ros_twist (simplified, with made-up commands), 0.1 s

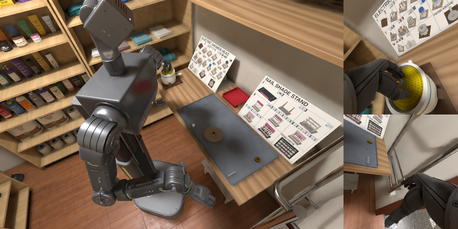R 380 -199 138, 0 0 -100, 100 0 0, 81, tips 13 -10 103, 18 89 104, 3 90 105, -11 90 102, -24 88 86. L -44 692 120, 0 -2 -100, -45 -89 2, 33, tips 12 -17 105, 20 -62 106, 5 -62 105, -9 -35 51, -18 -34 45. Base. Camera 399 -407 925, -26 60 -75, 96 27 -11

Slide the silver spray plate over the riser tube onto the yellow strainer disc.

right_twist: {linear: {x: 0.000, y: 0.000, z: 0.000}, angular: {x: 0.00, y: 0.00, z: 0.00}}
right_gripper: {position: 0.081}
right_thumb: {thumb_x: 0.000, thumb_y: 0.000, thumb_z: 0.000}
right_index: {index_x: 0.000, index_y: 0.000, index_z: 0.000}
right_middle: {middle_x: 0.000, middle_y: 0.000, middle_z: 0.000}
right_ring: {ring_x: 0.000, ring_y: 0.000, ring_z: 0.000}
right_little: {little_x: 0.000, little_y: 0.000, little_z: 0.000}
left_twist: {linear: {x: 0.001, y: -0.001, z: 0.026}, angular: {x: 0.00, y: 0.00, z: 0.00}}
left_gripper: {position: 0.033}
left_thumb: {thumb_x: 0.000, thumb_y: 0.000, thumb_z: 0.000}
left_index: {index_x: 0.000, index_y: 0.000, index_z: 0.000}
left_middle: {middle_x: 0.000, middle_y: 0.000, middle_z: 0.000}
left_ring: {ring_x: 0.000, ring_y: 0.000, ring_z: 0.000}
left_little: {little_x: 0.000, little_y: 0.000, little_z: 0.000}
cmd_vel: {linear: {x: 0.000, y: 0.000}, angular: {z: 0.00}}
